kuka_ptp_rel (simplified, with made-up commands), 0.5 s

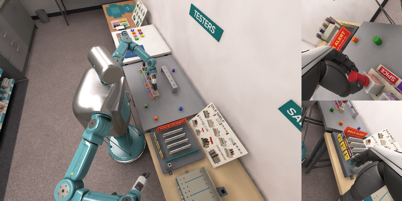R joints 123 116 -113 108 113 -81 -67, 280 -484 188, 0 0 -100, 51 86 0, 96, tips 15 -12 123, 24 105 124, 4 106 125. L joints 66 88 -82 125 105 -42 -59, 346 295 120, 14 1 -99, -19 98 -2, 19, tips 16 -29 124, 24 -64 125, 7 -63 125. Torso joints 340. Base. Camera 355 -535 1114, -4 56 -83, 100 4 -2

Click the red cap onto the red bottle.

R: PTP_REL {A1 0.01, A2 -0.26, A3 -0.05, A4 0.03, A5 -0.02, A6 0.12, A7 0.26}
L: PTP_REL {A1 -1.58, A2 -1.35, A3 -1.00, A4 -1.73, A5 -0.53, A6 1.82, A7 -1.37}
L: GRIP(3.7)
L: SET_thumb({thumb_x 0.3, thumb_y -0.9, thumb_z -0.4})
